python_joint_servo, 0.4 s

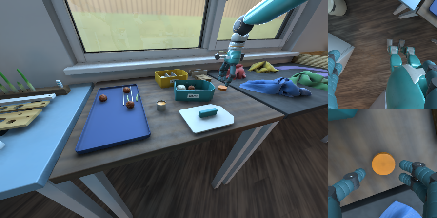R joints 39 96 -64 65 114 -62 26, 328 -691 49, 0 1 -100, 63 -77 -1, 53, tips 0 -36 146, 12 35 146, -12 35 147. L joints 127 88 -74 121 -50 104 -24, 298 239 424, 0 0 -100, 0 -100 0, 126, tips 0 75 145, 12 -74 147, -12 -74 147. Torso joints 476. Base. Head -46 36. Camera 169 -63 265, 57 -58 -58, -72 -70 0
right.servo_j([0.685, 1.667, -1.110, 1.130, 1.994, -1.080, 0.448])
right.gripper.move(0.053)
right.move_thumb(0.000, -0.036, 0.146)
right.move_index(0.012, 0.035, 0.146)
right.move_middle(-0.012, 0.035, 0.147)
left.servo_j([2.209, 1.535, -1.290, 2.115, -0.869, 1.812, -0.416])
left.gripper.move(0.126)
left.move_thumb(0.000, 0.075, 0.145)
left.move_index(0.012, -0.074, 0.147)
left.move_middle(-0.012, -0.074, 0.147)
torso.move(0.476)
base.move(0.000, 0.000, 0.000)
head.move(-0.799, 0.622)

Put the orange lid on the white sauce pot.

right.servo_j([0.664, 1.601, -1.113, 1.076, 1.977, -1.043, 0.436])
right.gripper.move(0.054)
